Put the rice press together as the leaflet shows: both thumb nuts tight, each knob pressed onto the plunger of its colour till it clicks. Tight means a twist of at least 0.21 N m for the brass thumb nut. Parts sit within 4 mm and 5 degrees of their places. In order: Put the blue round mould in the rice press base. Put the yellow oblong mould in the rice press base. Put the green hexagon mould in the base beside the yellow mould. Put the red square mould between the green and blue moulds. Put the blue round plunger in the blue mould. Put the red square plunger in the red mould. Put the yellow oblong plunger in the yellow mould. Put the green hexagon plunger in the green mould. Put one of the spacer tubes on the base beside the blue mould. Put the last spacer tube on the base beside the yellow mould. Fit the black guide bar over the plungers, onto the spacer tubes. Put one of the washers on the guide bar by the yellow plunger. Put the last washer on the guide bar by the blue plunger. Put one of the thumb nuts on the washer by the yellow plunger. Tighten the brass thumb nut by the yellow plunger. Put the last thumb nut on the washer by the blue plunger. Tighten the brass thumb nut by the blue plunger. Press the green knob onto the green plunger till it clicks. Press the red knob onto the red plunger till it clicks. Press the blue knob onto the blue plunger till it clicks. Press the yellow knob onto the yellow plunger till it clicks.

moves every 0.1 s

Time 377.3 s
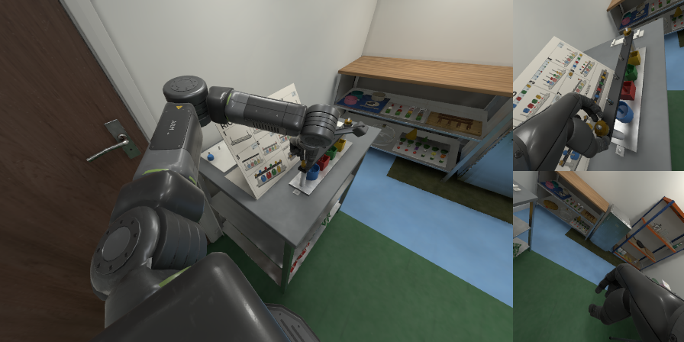C544 R641549224500600500576499565012t514528625i515566626m506543574r490541566l478539560e601532139 L532597353501600500509500400035t516478624i524428626m507428626r490460566l479461559e455539347 E550541

Re500501500 L499499499500447501500e552483497
L499500499499446501500e548477492
L499499499500446501500e545474488
L499499499500447501500e539481488
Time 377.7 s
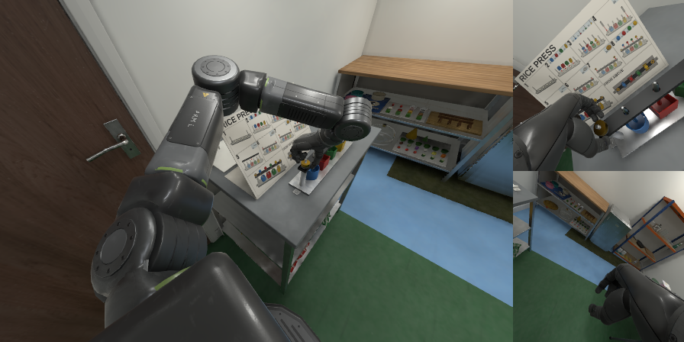C545 R641548224500600501576499565012t514528625i515566626m506543574r490541566l478539560e601532139 L532598353500600501576500435035t516478624i524428626m507428626r490460566l478461559e474531344 E550541

L499498499500450501500t499497500i500503500m499504500e530486489
L498499500499467500500t499495500i500506500m499506500
L499499500499486500500
L498500500500496500500t500499500i500501500m500502499
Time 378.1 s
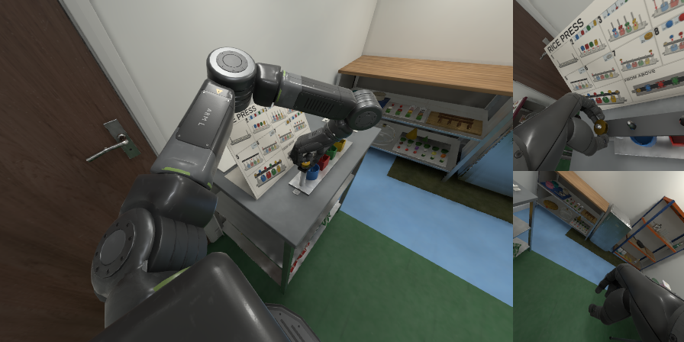C545 R641549224500600500576500565012t514528625i515566626m506543574r490541566l478539560e601532139 L531597353500600500595500470026t515474624i524434626m506433626r490460566l478461559e482528342 E550541

L499499500500498500500t501492498i499504499m500505498r500500499
L499499500500498500500t502483495i499508497m500509496r500500497l501499498
L499499500500502500500t502478493i499510497m500511496
L499499500500521500500t502480494r500500497l501500497e492494500
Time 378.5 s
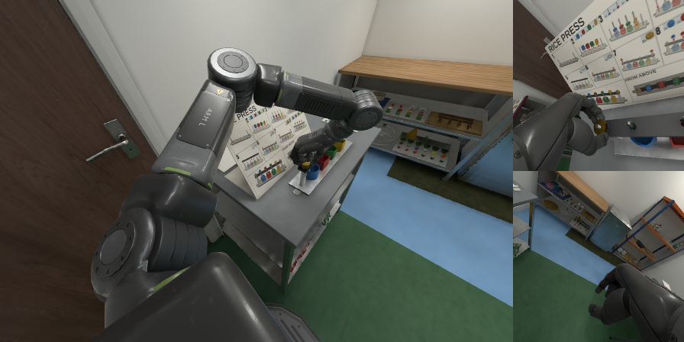C545 R641549224500600501576499565012t514528625i515566626m506543574r490541566l478539560e601532139 L531597353500600500595500470021t516471624i524436625m506435625r490459564l479460558e482528342 E550541

L499499500500541500500t501481494m500511496r500500497l500500498
L498498500500552500500t501482495l500500498e472491503
L498499500500555500500t501484495i499507498m499509496r500500497l500500498
L499499501500554500500t501486496i499505499m499508497l500499498e461497504
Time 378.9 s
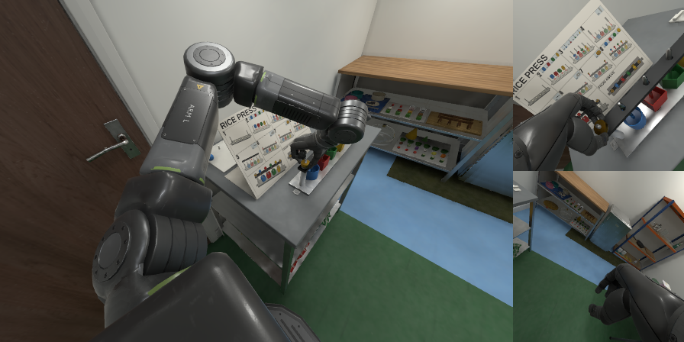C545 R641549224500600501576499565012t514528625i515566626m506543574r490541566l478539560e601532139 L531598353500600500547500412021t516472624i524436625m506435625r490460560l479460554e472525343 E550541

L499499500500554500500t500488497i499504499m500506498r500499497l500499498e451510507
L499499500500554499500t500490497i499503499l500499498
L499499501500554499500t499491498m500505499r499499498l500499498
L499499501500555500500t499492498i500502499e443527499
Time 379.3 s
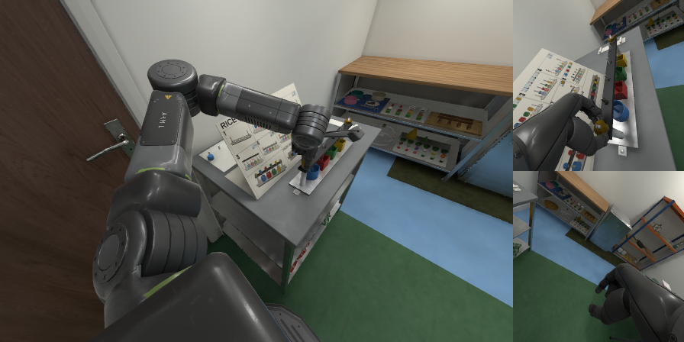C545 R641548224500600501576499565012t514528625i515566626m506543574r490541566l478539560e601532139 L532597353499600500470500404022t515473624i523436625m506435625r490459557l478459552e451531344 E550541

L499499501500555500500t499490498i500502500r500499499l500499499
L498499501500551499500m500504498
L499499501500546499500t499490498r500499499
L499499501499543499500t499492498
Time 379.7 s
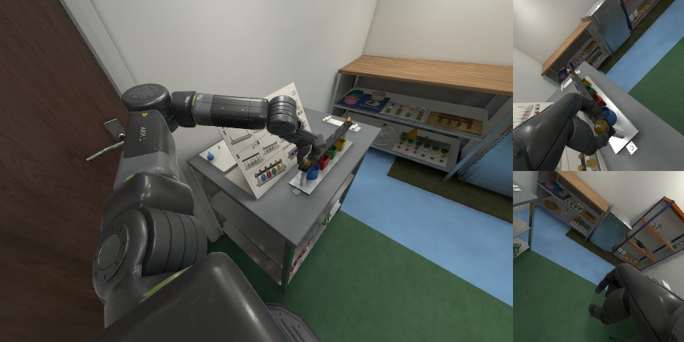C545 R641548224500600501576499565012t514528625i515566626m506543574r490541566l478539560e601532139 L532597352499600501415500448022t516473624i524436625m506435625r490458556l478458551e433540342 E550541

L500499502499540499500t499494499i499502500m500503499e488505496
L500499502499539499500t498495499i499501500
L500499502500539499500t498496499r500500501l501501501e502508503
Re500500500 L500499502499540500500t498497499i500500499m500502499r500500502e509513505
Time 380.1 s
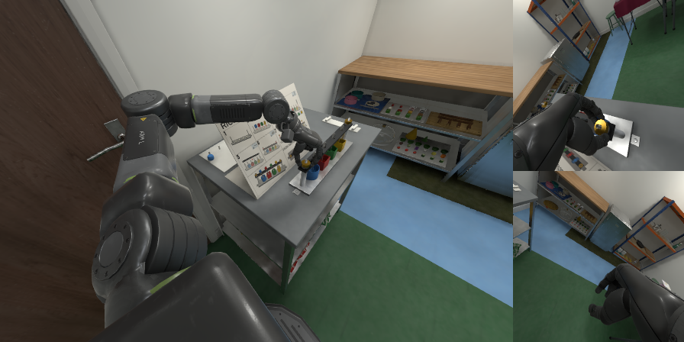C544 R641548224500600501576499565012t514528625i515566626m506543574r490541566l478539560e601532139 L532597353500600501400500503024t516473624i523435626m506435625r490458557l478459552e431543342 E550541

L500499502499538500500m500501499r500501503l501501502e515513506
L501499500499524499500l500501502
L500499499499510499500t499494498i500505499m500503499
Lt500488497i499507499m500504499
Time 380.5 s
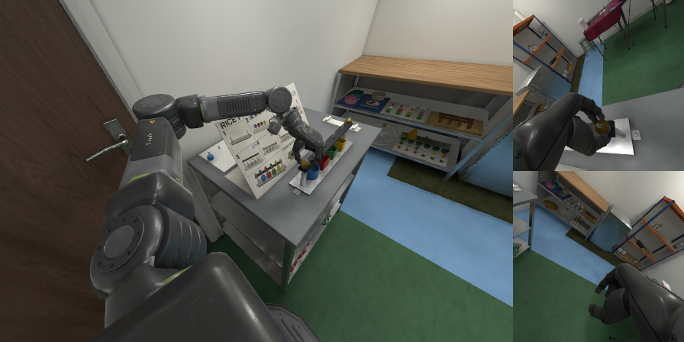C545 R641548224500600500576500565012t514528625i515566626m506543574r490541566l478539560e601532139 L532597353501600500405500532022t514472624i524434625m506436624r490459559l478460554e435546343 E550541

Lm500504499r500499498l500499498
L500498499
Lm500504499r500499498
Lt502491498m500503499r500499498l500499499
Lt501493499i500505499
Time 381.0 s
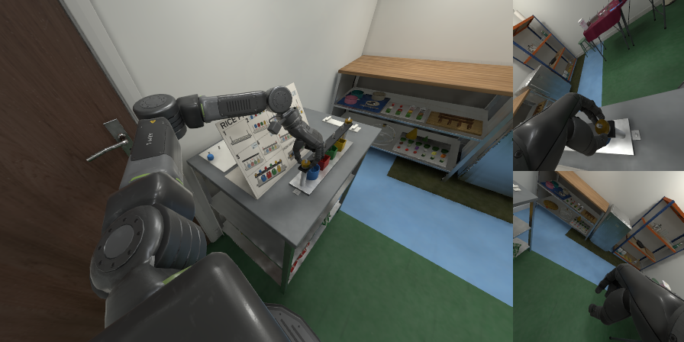C545 R641548224500600500576499565012t514528625i515566626m506543574r490541566l478539560e601532139 L532597353500600500405500531022t514472624i524435625m506437625r490457556l478458551e435546343 E550541

L500498498t501494499i500503499m500501500
Lt501495499r500500501
Lt501496499i500502499m500500501r500501502l501501501
Lr500501502l501501502
Lr500501502l501501502
Lt501498500i500501500r500500501l500500501
L500499499500501500500t500499500i500500501r500499499l500500499
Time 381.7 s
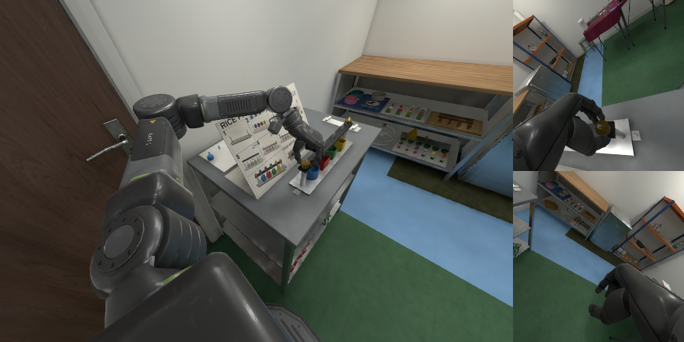C545 R641548224500600500576499565012t514528625i515566626m506543574r490541566l478539560e601532139 L532597353500600500405500532024t514474624i524435625m506436626r490458559l478459553e435546343 E550541

L500499499500502500500t500501500i500499500m500499499
L499499499500502501500t500501500i500498500m500498500l500499499
L499499499500493500500t500502500i500497500m500497500
L500499500500476500500t500502500i500496500m500497500
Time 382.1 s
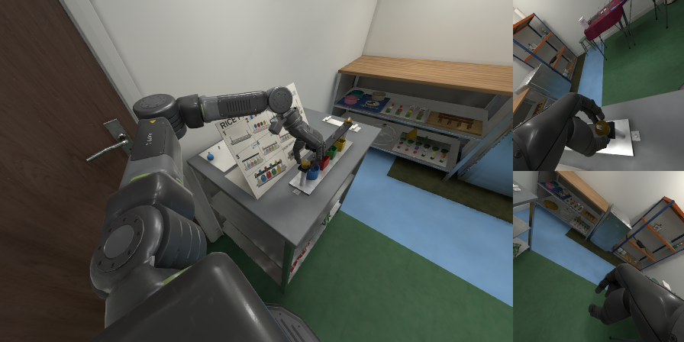C545 R641548224500600500576500565012t514528625i515566626m506543574r490541566l478539560e601532139 L532597353500600500403500526028t513476624i524432625m506434626r490457558l478458552e435546343 E550541

L499499500500463500500t501504500i500496500m500494500r500501502l500501501
L499499499500458500500t501502500l501503503
L499498499500459499500t501501500r500503504l501502504
L500499499500458500500t501500500r500502504
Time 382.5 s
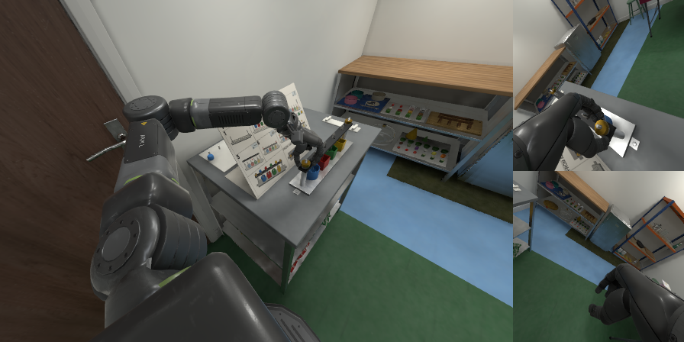C545 R641548224500600500576499565012t514528625i515566626m506543574r490541566l478539560e601532139 L532597353500600500405500468035t514478624i524429625m506428626r491460561l479461555e430546342 E550541

L500499500500456500500r500502504l500500502
L501499500500455500500r500500502l500500502
L501499500500451500500r500500502
L500499500500447500500l500500502
